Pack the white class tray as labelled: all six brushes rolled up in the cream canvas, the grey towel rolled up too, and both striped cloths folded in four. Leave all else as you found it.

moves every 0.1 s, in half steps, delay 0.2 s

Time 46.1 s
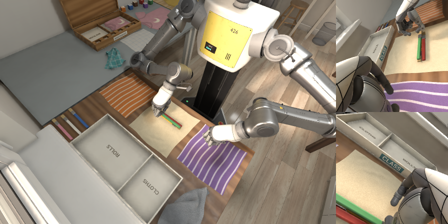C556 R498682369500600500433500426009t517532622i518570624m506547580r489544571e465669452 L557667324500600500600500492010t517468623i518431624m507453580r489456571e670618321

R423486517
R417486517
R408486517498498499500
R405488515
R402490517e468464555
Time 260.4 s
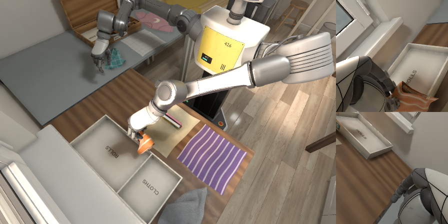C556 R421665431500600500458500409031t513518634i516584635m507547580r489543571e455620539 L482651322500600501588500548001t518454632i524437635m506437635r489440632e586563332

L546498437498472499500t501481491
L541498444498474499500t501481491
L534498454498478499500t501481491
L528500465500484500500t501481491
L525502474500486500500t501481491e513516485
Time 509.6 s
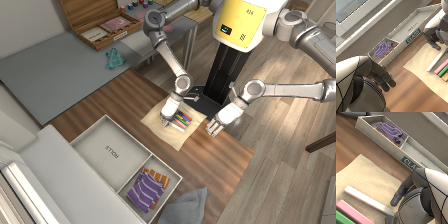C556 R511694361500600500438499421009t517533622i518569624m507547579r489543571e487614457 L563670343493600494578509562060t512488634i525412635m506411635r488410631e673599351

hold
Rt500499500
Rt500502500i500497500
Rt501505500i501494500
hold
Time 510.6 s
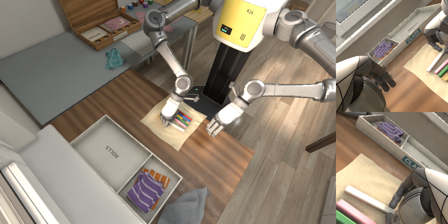C556 R511694361500600500438500421001t517537623i519563625m507547580r489543571e487614457 L563670343493600494578509562060t512488634i525412635m506411635r488410631e673599351

Rt500506498r500500497
Rm500500497r500500497
Rm500500497r500500497
Rt500506498m500500497r500500497
Rt500506498m500500497r500501497
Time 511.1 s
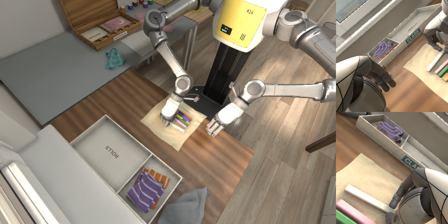C556 R511694361500600500438500421001t518538622i519562623m507547575r489544567e487614457 L563670343493600494578509562060t512488634i525412635m506411635r488410631e673599351

Rt500506498m500500497r500501497
R499492502
R499484502t500506498m500500497r500501497
R501480503
R501482504
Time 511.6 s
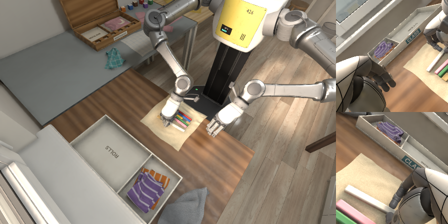C556 R511693361500600500438500421000t518538622i519562623m507548571r489545563e487613457 L563670343493600494578509562060t512488634i525412635m506411635r488410631e673599351

R501482504500502500500t500506498m500501498r500501499
R501482504
R503482505500504500500
R503484505500506500500
R503490505500506500500
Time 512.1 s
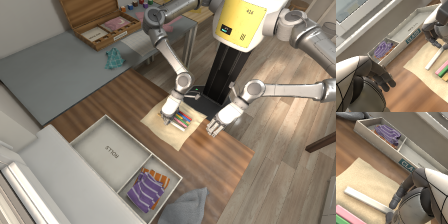C556 R512689361500600500437500422001t518538622i519562623m507549567r489546560e486611457 L563670343493600494578509562060t512488634i525412635m506411635r488410631e673599351

hold
hold
hold
R505496510500502500500
R511494518500504500500
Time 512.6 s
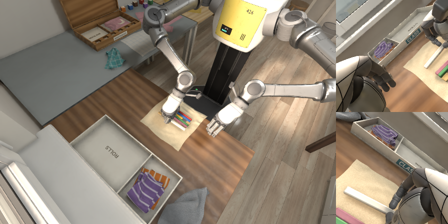C556 R512688362500600500435500424001t518538622i519562623m507549567r489546560e486611457 L563670343493600494578509562060t512488634i525412635m506411635r488410631e673599351

R512496521500504500500
R512496521500504500500
R515496519500504500500e501498498
R515498519500504500500e501496498
R514500521500504500500
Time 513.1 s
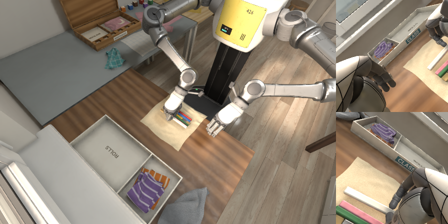C556 R515687366500600500432500427001t518538622i519562623m507549567r489546560e486610458 L563670343493600494578509562060t512488634i525412635m506411635r488410631e673599351

R516500522500504500500
R517504525t500506498i500496498
R518504523500502500500
R513506519
R510506516
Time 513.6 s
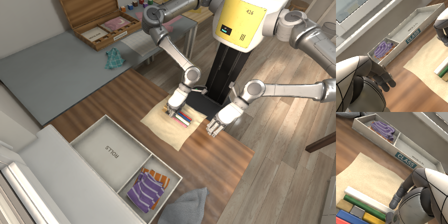C556 R520688372500600500430499429001t518538622i519562623m507549567r489546560e485611459 L563670343493600494578509562060t512488634i525412635m506411635r488410631e673599351

R505508510
R503510505
R503512505
R501510504
R501506504
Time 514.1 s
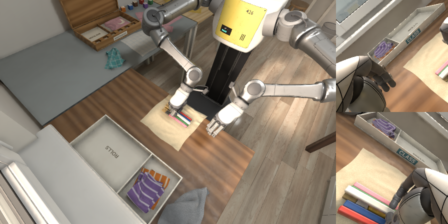C556 R521691373500600500430500429001t518538622i519562623m507549567r489546560e485614459 L563670343493600494578509562060t512488634i525412635m506411635r488410631e673599351

hold
hold
R497504501
hold
hold
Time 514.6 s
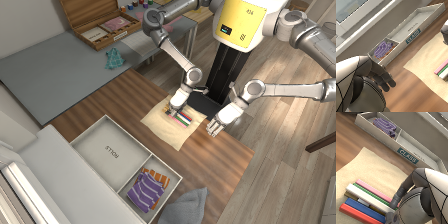C556 R521691374500600500430499429001t518538622i519562623m507549567r489546560e485614459 L563670343493600494578509562060t512488634i525412635m506411635r488410631e673599351

hold
hold
R501500504
R501498504
R499498504
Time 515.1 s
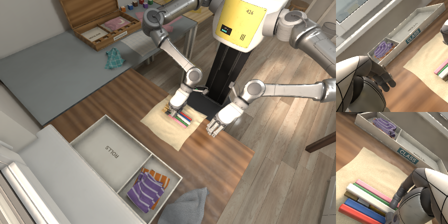C556 R521691374500600500430499429001t518538622i519562623m507549567r489546560e485614459 L563670343493600494578509562060t512488634i525412635m506411635r488410631e673599351

hold
hold
hold
Rt500503499i500498499
Rt500499500i500499500
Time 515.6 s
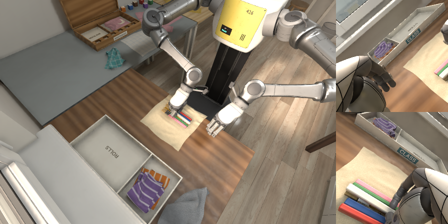C556 R521691374500600500430500429001t518539622i519563623m507549567r489546560e485614459 L563670343493600494578509562060t512488634i525412635m506411635r488410631e673599351

Ri500501500
Rt500499500
Rt500499500i500502500
Rt500498500i500502500
Rt499497500i499504500
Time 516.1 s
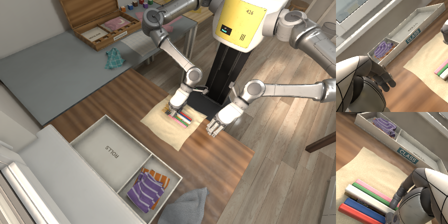C556 R521691374500600500430500429002t518537622i519564623m507549567r489546560e485614459 L563670343493600494578509562060t512488634i525412635m506411635r488410631e673599351

Rt499497500m500499505r500498504
Rm500499506r500499506
Rm500500506r500499506
Rt500499500i500501500m500500507r500499506
Rm500500506r500499505
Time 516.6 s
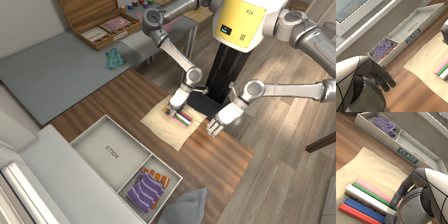C556 R521691374500600500430500429007t517534622i518568623m507548573r489545566e485614459 L563670343493600494578509562060t512488634i525412635m506411635r488410631e673599351

Rm500500502
Rm499500502r500500502
hold
R501494503m500500502
R499488502500498500500m500500501e501490496
R499484502e498484499
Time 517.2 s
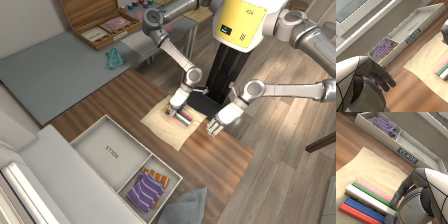C556 R521691374500600500430500429008t517533622i518569623m507547579r489544571e485614459 L563670343493600494578509562060t512488634i525412635m506411635r488410631e673599351

R499484502500496500500
R499484502500496500500
R499482502500496500500
R499486502
hold
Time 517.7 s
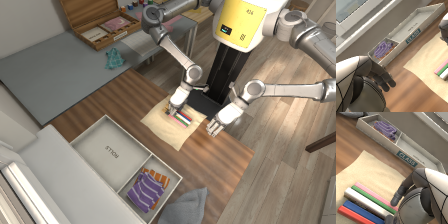C556 R521687374500600500432500427008t517533622i518569623m507547580r489544571e484610459 L563670343493600494578509562060t512488634i525412635m506411635r488410631e673599351

hold
hold
R501496504501498498500t499496500i499503500
R503496505503498497500t500497500i500502500
R503496505503498497500t499495500i499505500
R503496505503498497500t500498500i500502500
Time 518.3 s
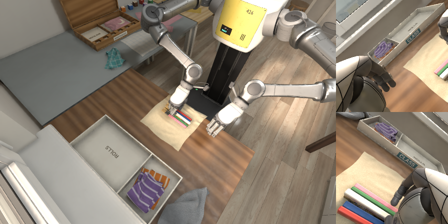C556 R521686374501600501433501426012t516531622i518571623m507547580r489544571e484609460 L563670343493600494578509562060t512488634i525412635m506411635r488410631e673599351

R503496505t499496500i499504500
R503498505503498497500t500498500i500501500
Rt499495500i499504500
R501498504501498498500t500498500i500501500
R503498505503498499500t499496500i499504500
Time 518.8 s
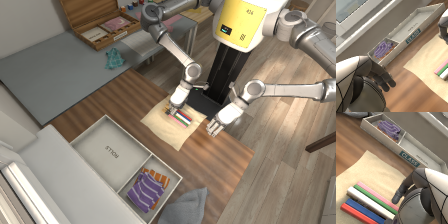C556 R522685374503600504434505425019t516526622i517575624m507547580r489544571e483609460 L563670343493600494578509562060t512488634i525412635m506411635r488410631e673599351

R503498505t500499500i500502500
R503498505501500498500t499496500i499505500
R503500505501498496500t500498500i500501500
Rt499496500i499504500
R501500504503500499500t500498500i500501500
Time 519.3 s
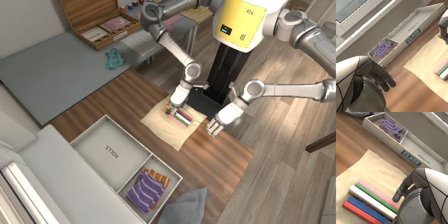C556 R523686375505600506436508424026t515522622i517580624m506547580r489544571e483608460 L563670343493600494578509562060t512488634i525412635m506411635r488410631e673599351

R503502505503500499500t499496502i500504502
R503502505t500498501i500501500
R501502504501498498500t499496503i500504503
R501502504i500502501
R501504504t499494504i500505505
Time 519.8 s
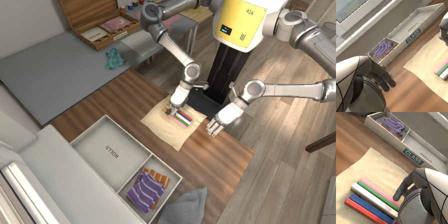C556 R523686376506600507436510424032t514517624i516584625m506547580r489544571e483609461 L563670343493600494578509562060t512488634i525412635m506411635r488410631e673599351

R501504504t498490507i501503506
Rt498491507i500507508
Rt499496505
R501498503i500504503
hold
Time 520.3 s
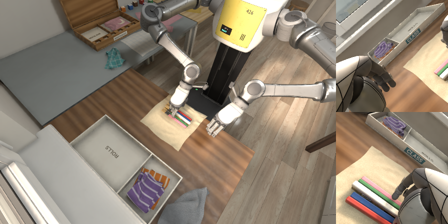C556 R524687376506600508437510423048t511506633i516594635m506547580r489544571e483609461 L563670343493600494578509562060t512488634i525412635m506411635r488410631e673599351

Rt500501500
R499502504t500499500
R497506503t500499500
R497508503
R497506503
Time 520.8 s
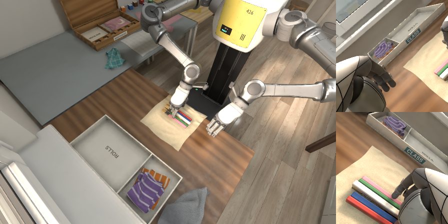C556 R523688376506600507437510423048t511507634i517596636m506547580r489544571e483610461 L563670343493600494578509562060t512488634i525412635m506411635r488410631e673599351

R497504503i499499500
R496504501i499498499
R494502498503500499500
R493500496
R492498493e504494493
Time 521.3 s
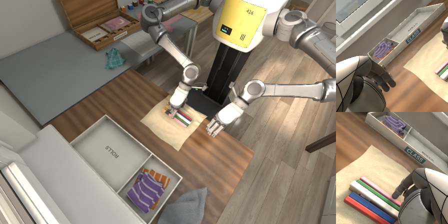C556 R522689376506599508437510423048t511507634i516594635m506547580r489544571e483610461 L563670343493600494578509562060t512488634i525412635m506411635r488410631e673599351

R492498491
hold
R497498501i500501501
hold
hold
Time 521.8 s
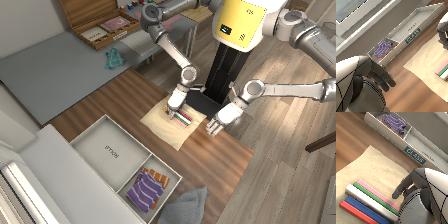C556 R521689374507599508437511423048t511507634i516594635m506547580r489544571e484609460 L563670343493600494578509562060t512488634i525412635m506411635r488410631e673599351

R496486505503500499500
R488476511506500496500
R477480524506500494500
R466488541506500494500
R452494556506500496500e464486552
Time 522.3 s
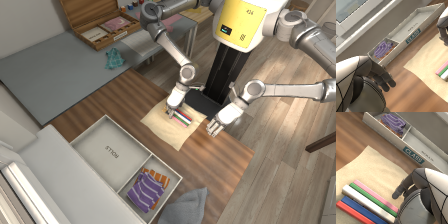C556 R518686376509599512437515424048t511507634i516595636m506547580r489544571e481607463 L563670343493600494578509562060t512488634i525412635m506411635r488410631e673599351

R446496564506500496500e462482559 Le492494498
R453496561e470486555
R463496549503500497500 Le496498499
R479506533
R489510520
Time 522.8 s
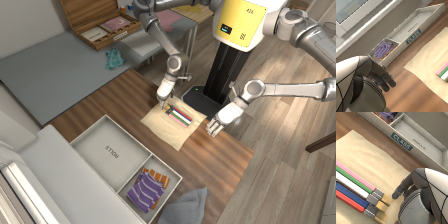C556 R506685391513598515438520424048t511507634i516595636m506547580r489544571e472603477 L563669343493600494578509562060t512488634i525412635m506412635r488410631e672598351

R495510509
R498518508e501504496
Re504504495
hold
R501498503
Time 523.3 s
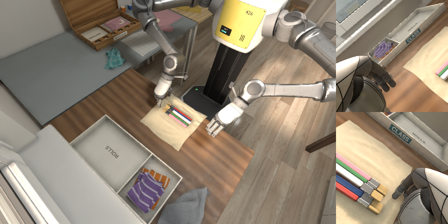C556 R504689393513598516438521425048t511507634i516595636m506547580r489544571e471605480 L563670343493600494578509562060t512488634i525412635m506412635r488410631e672598351

hold
hold
R505498497
R508498494
R505498491
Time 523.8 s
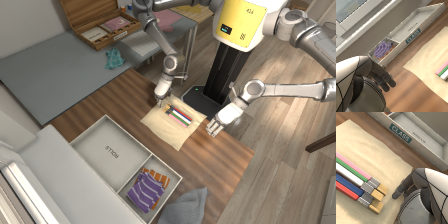C556 R505689393513598516438521425048t511507634i516595636m506547580r489544571e472605479 L563670343493600494578509562060t512488634i525412635m506412635r488410631e672598351

R502498488
R502498488
R502498488
R500498487
R500498487
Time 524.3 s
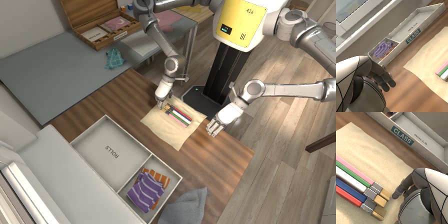C556 R506689390513598516438521425048t511507634i516595636m506547580r489544571e473605476 L563670343493600494578509562060t512488634i525412635m506412635r488410631e672598351

R500498487
R499496489
R500496494
R500498500
hold
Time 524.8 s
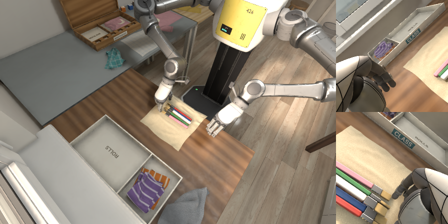C556 R506688386513598516438521425048t511507634i516595636m506547580r489544571e474606474 L563670343493600494578509562060t512488634i525412635m506412635r488410631e672598351

hold
R503500511
R506500521
R505498525
R506498521
R509498511
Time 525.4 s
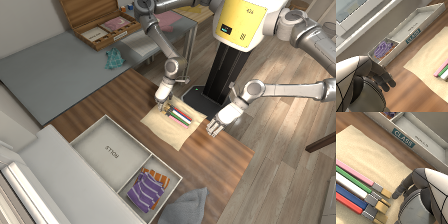C556 R506689389513598516438521425048t511507634i516595636m506547580r489544571e473606476 L563670343493600494578509562060t512488634i525412635m506412635r488410631e672598351

R510500501
R507498492e507498483
R503498490e507496483
R499498489
R499498489
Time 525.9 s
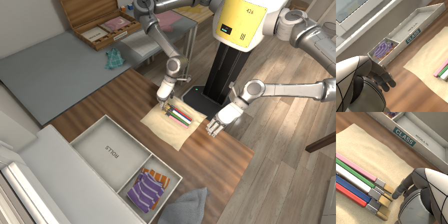C556 R508689389513598516438521425048t511507634i516595636m506547580r489544571e474606475 L563670343493600494578509562060t512488634i525412635m506412635r488410631e672598351

R499498491
R499496491
R499498489
R499498489
hold
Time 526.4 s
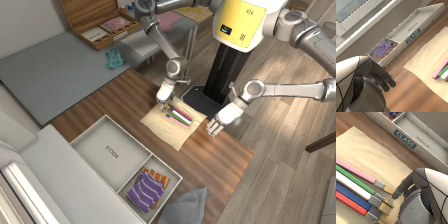C556 R508689386513598516438521425048t511507634i516595636m506547580r489544571e475606472 L563670343493600494578509562060t512488634i525412635m506412635r488410631e672598351

hold
hold
R508498513
R516498522
R525498508
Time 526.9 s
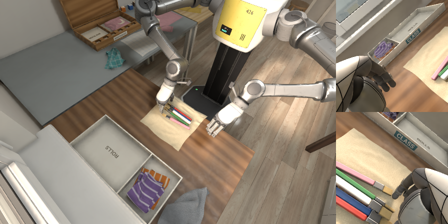C556 R508689385513598516438521425048t511507634i516595636m506547580r489544571e475606472 L563670343493600494578509562060t512488634i525412635m506412635r488410631e672598351

R534500486
R540500473e523502461
R536498472
R521496480
R504496489
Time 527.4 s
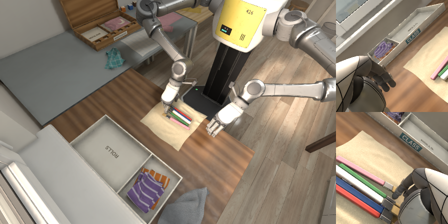C556 R516689382513598516438521425048t511507634i516595636m506547580r489544571e479607466 L563670343493600494578509562060t512488634i525412635m506412635r488410631e672599351

R490498491
R487498487
R490498486
R497498489
R511498491
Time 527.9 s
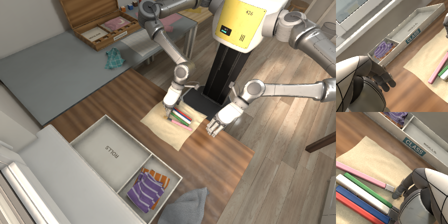C556 R516689378513598516438521425048t511507634i516595636m506547580r489544571e481607463 L563670343493600494578509562060t512488634i525412635m506412635r488410631e672599351

R526498490
R542498486
R549498484
R547498486e527500469
R535498488
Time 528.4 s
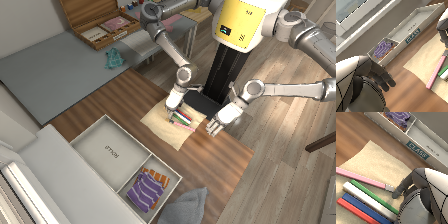C556 R522689374513598516438521425048t511507634i516595636m506547580r489544571e485608458 L563670343493600494578509562060t512488634i525412635m506412635r488410631e673599351

R517498493
R502500494
R492498491
R489498488
R486496485
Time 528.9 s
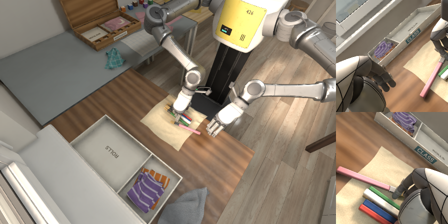C556 R528689371513598516438521425048t511507634i516595636m506547580r489544571e489608454 L563670343493600494578509562060t512488634i525412635m506412635r488410631e672598351

R485496482
R489496488
hold
hold
hold
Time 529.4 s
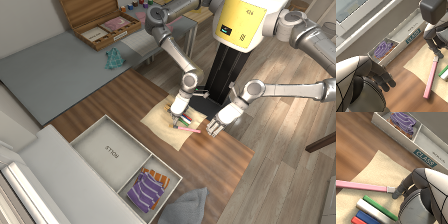C556 R525688366513598516438521425048t511507634i516595636m506547580r489544571e490608453 L563670343493600494578509562060t512488634i525412635m506412635r488410631e672598351

hold
R501486504497500501500 L508498496
R501474503494498504500 L516498490
R502474501492498506500 L518498489
R506482500491496508500 L519496487
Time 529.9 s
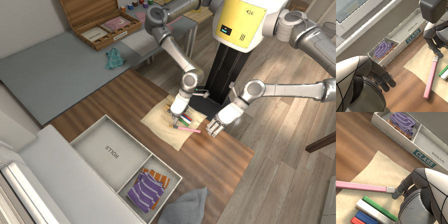C556 R525686366512598515438519424048t511507634i516595636m506547580r489544571e489607453 L564670342493600494578509562060t512488634i525412635m506412635r488410631e674598352

R514490483489492509500 L517498487
R524496464484490512500e525508474 L517498487
R536502440481486515500e542516461 L517498487
R544504428478482516500e550522457 L518498489
R539506437479484512500 L515498492
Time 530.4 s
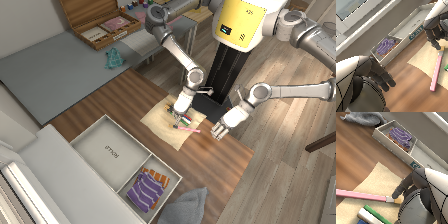C556 R529684360503600504442505419048t511507634i516595636m506547580r489544571e494608449 L569670338493600494578509562060t512488634i525412635m506412635r488410631e679596353

R528506452485490508500 L510498495
R515510473491494503500
R505516491
R502522501
R499524502
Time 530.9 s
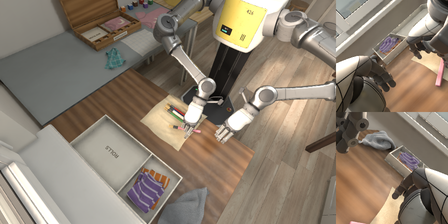C556 R536686346495599491451490413048t511507634i516595636m506547580r489544571e501613443 L572670336493600494578509562060t512488634i525412635m506412635r488410631e681596354

R499514502
hold
hold
R499498504
hold
hold
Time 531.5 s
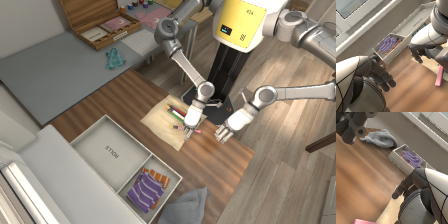C556 R536690345495599491451489413048t511507634i516595636m506547580r489544571e502616443 L572670336493600494578509562060t512488634i525412635m506412635r488410631e681596354

L497498503
hold
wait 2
R492498499500502500500
R485498495
R481498494500504500500
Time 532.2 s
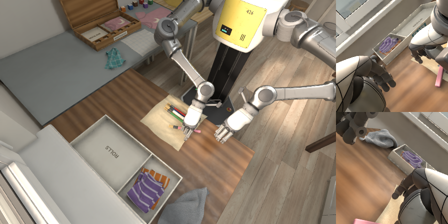C556 R536690345495599491451489413048t511507634i516595636m506547580r489544571e502616443 L571670336493600494578509562060t512488634i525412635m506412635r488410631e680596354

R480496496
R480496496500502500500e504498495
R481496494500504500500e506496496
R481496494e506502496
R481498494497502501500e503502499
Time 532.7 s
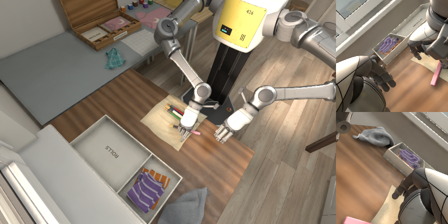C556 R531690343495599492448490415048t511507634i516595636m506547580r489544571e502615443 L571670336493600494578509562060t512488634i525412635m506412635r488410631e680596354

R480498496497504501500
R480496496 L499498502
R481496494500502500500
R483496494500504500500
R490496499
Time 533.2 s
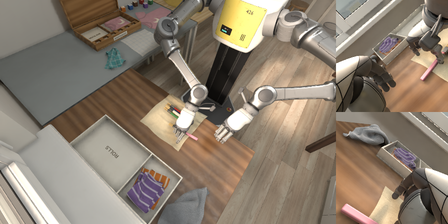C556 R526690341494599491446489416048t511507634i516595636m506547580r489544571e502615443 L571670336493600494578509562060t512488634i525412635m506412635r488410631e680596354

hold
hold
hold
R500498506501498498500t501502498i501499499
R501496509t501504496i501497497
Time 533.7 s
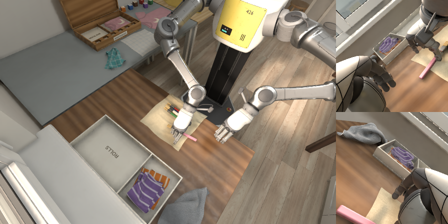C556 R524690340494599491445489417048t511507634i516595636m506547580r489544571e502615443 L571670336493600494578509562060t512488634i525412635m506412635r488410631e680596354

R501494509503498499500t501505495i500496495
R503494509503496499500t501505495i500496495
R503494511t501504496i500496495
R501496511501498498500t500503500i500497500
R501498509503498499500t500506500i500494500m500500497r500500498
